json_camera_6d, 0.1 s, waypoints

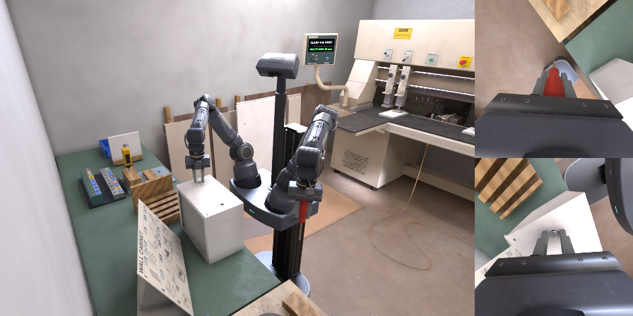R -182 103 1362, 1 90 43, 99 -8 14, 24. L 231 200 1024, 1 90 43, -98 -7 17, 27. Base. Camera 946, -1 -90 -43
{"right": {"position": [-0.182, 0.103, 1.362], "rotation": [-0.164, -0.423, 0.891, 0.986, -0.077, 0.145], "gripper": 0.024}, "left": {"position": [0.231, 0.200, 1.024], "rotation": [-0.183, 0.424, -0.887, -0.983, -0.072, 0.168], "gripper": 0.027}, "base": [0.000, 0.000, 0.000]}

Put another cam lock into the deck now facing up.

{"right": {"position": [-0.184, 0.085, 1.357], "rotation": [-0.172, -0.423, 0.890, 0.985, -0.082, 0.152], "gripper": 0.024}, "left": {"position": [0.231, 0.200, 1.024], "rotation": [-0.187, 0.422, -0.887, -0.982, -0.074, 0.172], "gripper": 0.000}, "base": [0.000, 0.000, 0.000]}
